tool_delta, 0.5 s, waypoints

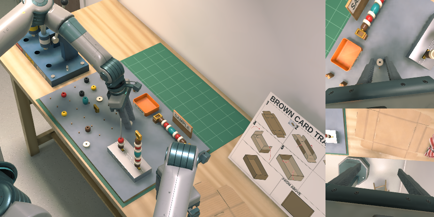R 97 1207 715, 0 100 0, 55 0 -84, 128. L -48 1451 1258, 25 97 -6, -21 0 -98, 37. Base. Camera 1480, 4 74 68, 100 -5 0

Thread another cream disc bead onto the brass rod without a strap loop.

R500500500 L509500467500500500463 B500500500
